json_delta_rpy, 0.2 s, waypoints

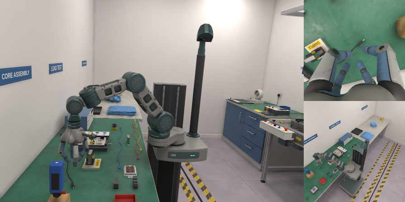R 319 -524 127, -7 -3 -100, 33 -94 0, 26, tips 0 -22 158, 43 0 157, 0 23 158, -33 0 158. Base. Camera 1329 -304 607, -97 12 -18, 11 99 6

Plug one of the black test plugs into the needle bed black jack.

{"arm": {"position": {"x": 0.7, "y": 0.3, "z": -4.8}, "rotation": {"roll": 0.1, "pitch": 0.0, "yaw": 0.8}, "thumb": {"thumb_x": 0.0, "thumb_y": 0.1, "thumb_z": -0.7}, "index": {"index_x": 0.1, "index_y": 0.0, "index_z": -0.1}, "middle": {"middle_x": 0.0, "middle_y": 0.5, "middle_z": 0.2}, "ring": {"ring_x": 0.3, "ring_y": 0.0, "ring_z": -0.1}}}
